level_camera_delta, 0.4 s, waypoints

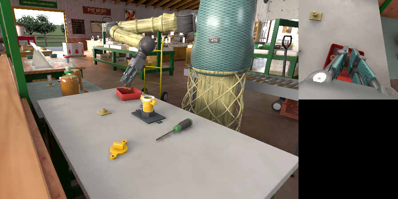R -124 236 1016, -51 83 -23, -41 0 91, 12. Camera 331, 0 32 95, 100 -2 0

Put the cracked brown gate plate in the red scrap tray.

R512536508500500500495
